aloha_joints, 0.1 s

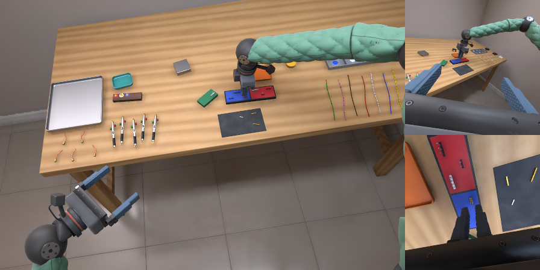R joints -50 129 26 87 120 -60 -34, 826 -560 54, 3 4 -100, -74 67 0, 13. L joints 58 35 -36 105 -63 58 -33, 766 30 317, -1 -99 -14, -100 0 9, 110. Torso joints 535. Camera 356 81 1089, 38 -33 -86, -74 -67 -7
[1.005, 0.609, -0.636, 1.841, -1.100, 1.008, -0.570, 1.00, -0.881, 2.254, 0.448, 1.515, 2.102, -1.046, -0.587, 0.11, 0.535]

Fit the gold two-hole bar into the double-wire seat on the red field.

[1.005, 0.609, -0.636, 1.840, -1.100, 1.008, -0.570, 1.00, -0.897, 2.255, 0.450, 1.512, 2.099, -1.033, -0.588, 0.11, 0.535]
